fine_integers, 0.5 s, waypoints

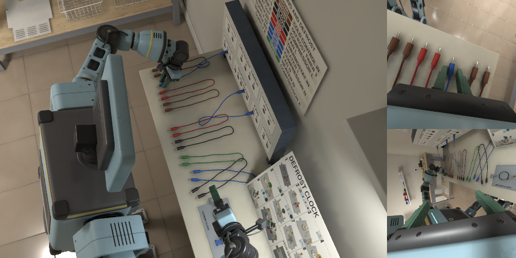R 406 -232 388, 2 84 -55, 23 -54 -81, 110. L 379 465 15, -47 -7 -88, -14 99 0, 23. Base. Camera 257 -527 1623, 10 41 -91, 96 -29 -2
40629,-23233,38759,-21396,-2398,-1532,11000,37895,46465,1529,1894,-26396,482,2273,0,0,0

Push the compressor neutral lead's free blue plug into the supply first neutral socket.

40658,-23187,38773,-21399,-2402,-1536,11000,37895,46465,1529,1880,-26400,484,0,-10,-4,1
